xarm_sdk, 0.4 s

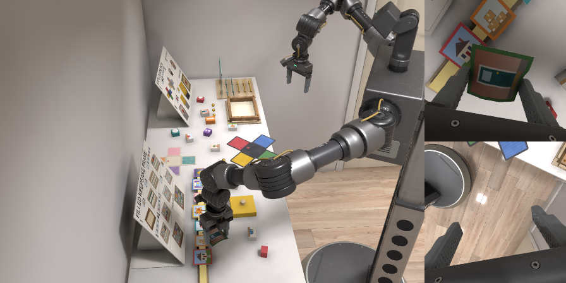R 440 -261 312, 0 0 -100, 88 -48 0, 95. L 506 518 97, 0 1 -100, -57 -82 -1, 68. Base. Camera 70 1481 1321, 33 -73 -60, -92 -40 -2
right.set_servo_cartesian([439.9, -260.9, 311.9, -179.9, -0.1, 61.5])
right.set_gripper_position(737)
left.set_servo_cartesian([505.9, 518.3, 97.4, -179.6, 0.1, -34.6])
left.set_gripper_position(523)
base.move(0.0, 0.0, 0.0)

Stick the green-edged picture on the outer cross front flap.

right.set_servo_cartesian([439.5, -260.9, 312.1, -179.9, -0.1, 61.5])
left.set_servo_cartesian([506.3, 391.1, 96.7, -180.1, -0.2, -5.3])
left.set_gripper_position(522)
base.move(-0.2, 0.0, 0.0)
